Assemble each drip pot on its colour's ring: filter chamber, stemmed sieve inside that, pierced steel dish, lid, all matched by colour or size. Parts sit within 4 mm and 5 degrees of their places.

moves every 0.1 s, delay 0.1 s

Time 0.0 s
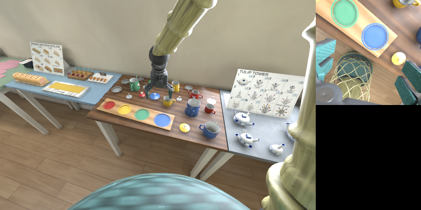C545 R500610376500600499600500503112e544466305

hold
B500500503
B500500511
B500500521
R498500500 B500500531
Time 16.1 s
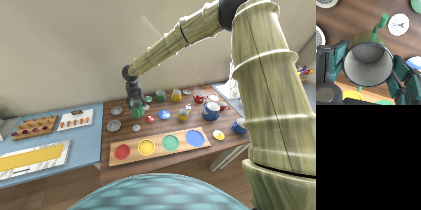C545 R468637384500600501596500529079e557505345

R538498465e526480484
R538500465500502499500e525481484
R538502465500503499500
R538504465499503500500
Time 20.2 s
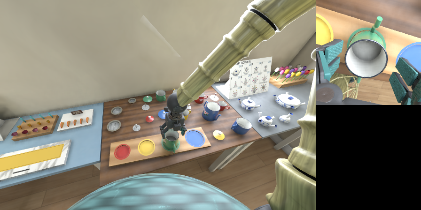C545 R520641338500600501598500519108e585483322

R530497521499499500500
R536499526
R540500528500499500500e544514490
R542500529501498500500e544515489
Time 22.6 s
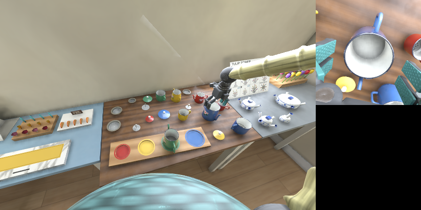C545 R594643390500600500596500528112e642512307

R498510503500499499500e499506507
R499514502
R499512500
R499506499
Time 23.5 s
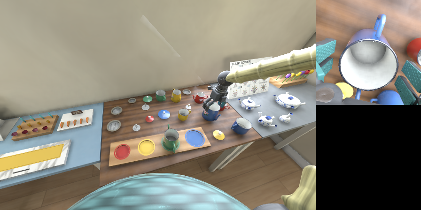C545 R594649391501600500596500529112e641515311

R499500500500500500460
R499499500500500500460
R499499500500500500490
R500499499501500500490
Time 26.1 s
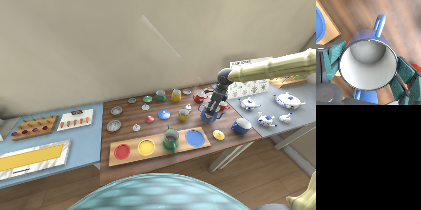C545 R585640379500600500552500585089e648515301

R491498489500482500500
R491498489500482501500
R491499489500481500500e506505496
R492500489500481500500
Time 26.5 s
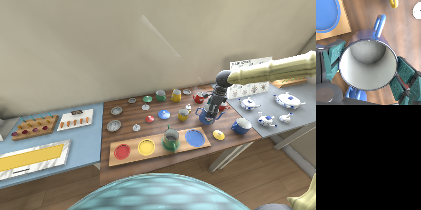C545 R582640374500600500525500597089e649516300

R492499489500481500500
R491498489500481500500
R491499489500482500500
R491499489499482500500e504504499
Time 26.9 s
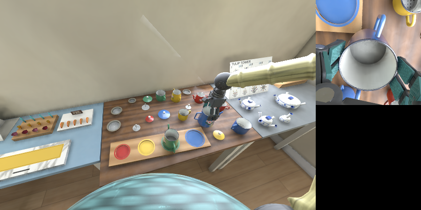C545 R578640370500600501496499600089e650517299

R491499489499481500500e505505498
R492499489500481500500
R492499489500482500500
R491498489500482500500
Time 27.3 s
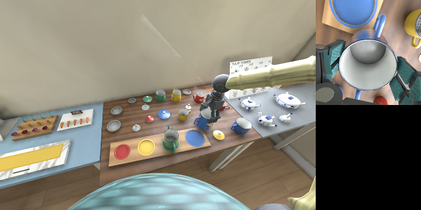C545 R574640365500600500468500595089e652518298

R491499489500481500500
R491499489500481500500e503504499
R492499489500481500500
R492499489500482501500
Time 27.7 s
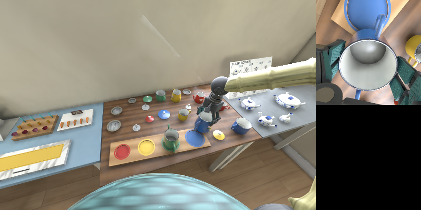C545 R571640360500600500441500581089e652519298

R491499489499482501500
R491499490499481500500
R491499489500481500500e500502501
R491499489500482500500e502503500
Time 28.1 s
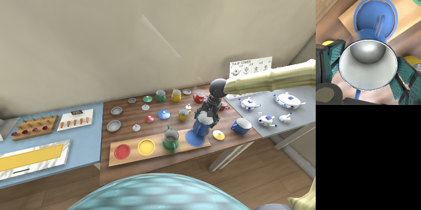C545 R567640355500600500421500561089e653519298

R492499489500482500500
R492499489500481500500
R491499489500481500500
R491499489500481500500
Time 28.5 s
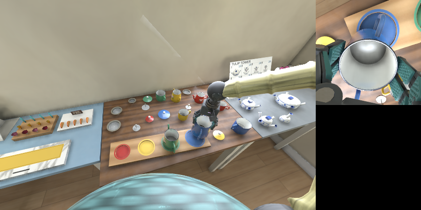C545 R564640351500600500406500535089e652519299

R491500489500481500500e500503502
R492501490500482500500
R492502489500482501500
R491503489500482501500
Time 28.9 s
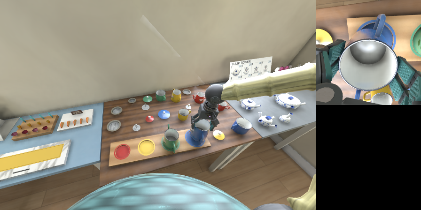C545 R560641346499600500400499507089e652520300

R492503490500483500500
R493502492500485499500
R495502493500489500500e499502503
R497501496499493500500e501504502
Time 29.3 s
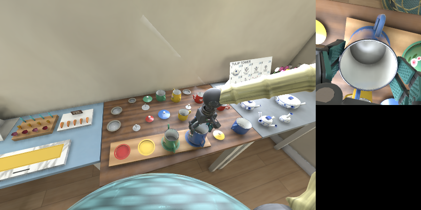C545 R557642342500600500401500484089e651520302

R499500498
R499499500500499500500
hold
hold
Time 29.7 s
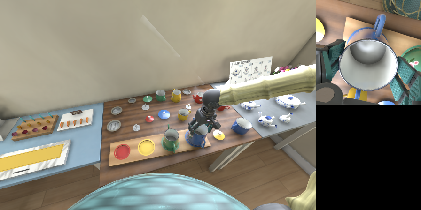C545 R557642342500600500402500481089e651521302

hold
R500501502
R499503504
R499506504
R499509502
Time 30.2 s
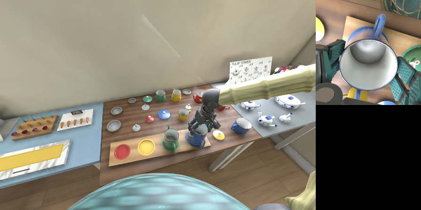C545 R557644343500600500402500481089e650521304

R500508500
R500504499
R499501499
hold
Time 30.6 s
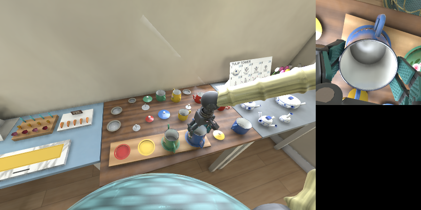C545 R557647344499600500402499481089e649522305

hold
R499501499500500500515
hold
hold
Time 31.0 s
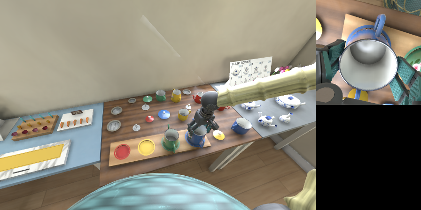C545 R557647344500600500402500481097e649522306

hold
hold
hold
R500496500
R500492500
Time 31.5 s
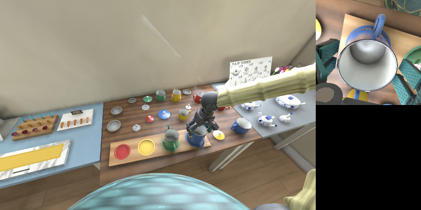C545 R557647343500600500402500481104e649522305

R500484501
R500478504500502500508e505494488
R503481512500505500500e504497491
R506489520500508500500e501498497
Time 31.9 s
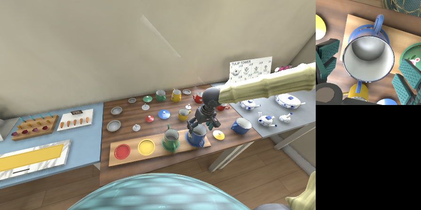C545 R557639345500600500401500484110e651519301

R509498530500512500500e497500504
R512504537500515500500e495502509
R513506542500516500500e494503512
R514505544500517499500e492503514
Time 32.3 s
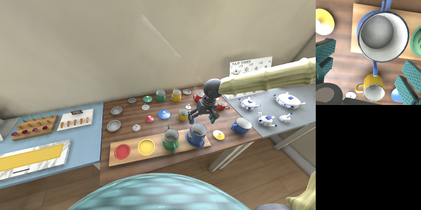C545 R562639359499600500400499503112e649520304

R514505545501518499500e491504515
R513506544501518500500
R514506544501517500500
R514506544501517500500
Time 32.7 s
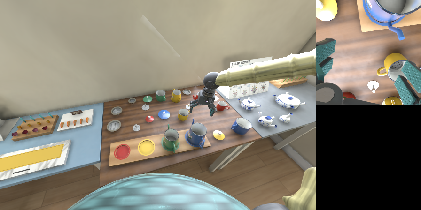C545 R568642379499600499405500530112e645522311

R514506544501518499500e488506517
R514505545501518499500e488508518
R514506544501518500500e487508519
R514506544501517500500e486508519
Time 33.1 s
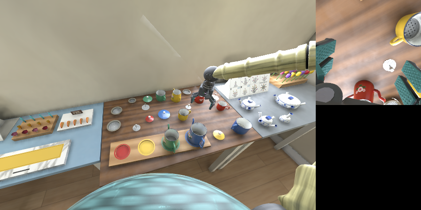C545 R575644399500600499416500555112e639525320

R514505544501517499500e484509520
R514505544501518499500e484510520
R513505543501517500500
R513505540501516500500
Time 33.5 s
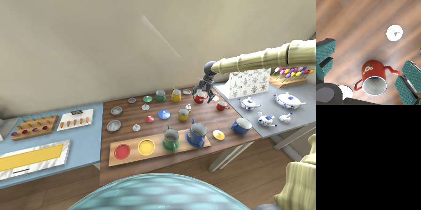C545 R582647418500600499434500575112e632530329

R510504533501513499500
R507503525501510499500
R504501514501506500500
R502500506
